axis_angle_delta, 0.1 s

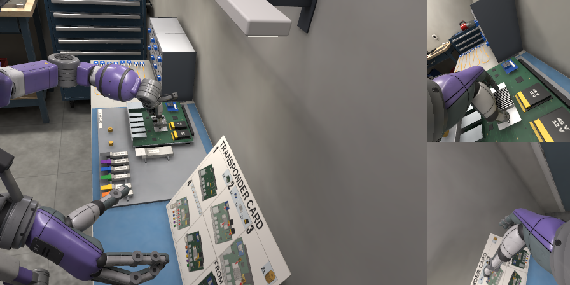R 421 -356 414, 86 43 -27, 35 -89 -30, 96, tips 15 -12 123, 21 106 124, 4 106 125, -13 107 122. L 566 417 51, 18 0 -98, -1 -100 0, 38, tips 15 -10 124, 15 -83 125, 6 -43 73, -10 -40 64. Base. Camera 397 -669 815, 28 74 -61, 96 -26 11

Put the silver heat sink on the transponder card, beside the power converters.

right position: 0.0 0.0 0.0
left position: 0.0 -0.1 0.7; rotation: 0.58 -0.72 -0.38 0.1; gripper: 4.0; thumb: 0.0 0.2 0.1; index: 0.0 0.0 0.0; middle: 0.0 0.0 0.2; ring: 0.0 0.0 0.1
base: 0.0 0.0 0.0
